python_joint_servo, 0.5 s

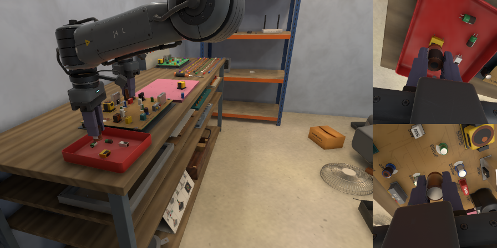R joints -5 4 -22 91 -14 -84 -41, 364 -109 858, 2 0 -100, 98 -21 1, 23. L joints -17 9 -7 101 -41 -81 61, 297 198 853, 0 0 -100, 19 -98 0, 24. Torso joints 626. Base. Camera -104 670 1127, 26 -87 -43, -96 -27 -3
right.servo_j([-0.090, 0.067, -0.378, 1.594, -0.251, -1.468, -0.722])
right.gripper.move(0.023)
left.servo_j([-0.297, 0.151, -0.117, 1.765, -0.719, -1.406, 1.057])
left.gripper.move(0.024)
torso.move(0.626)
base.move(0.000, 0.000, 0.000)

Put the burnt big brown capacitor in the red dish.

right.servo_j([0.023, -0.016, -0.564, 1.449, 0.142, -1.427, -0.256])
right.gripper.move(0.000)
left.servo_j([-0.379, 0.335, -0.315, 1.727, -0.527, -1.204, 1.108])
left.gripper.move(0.039)
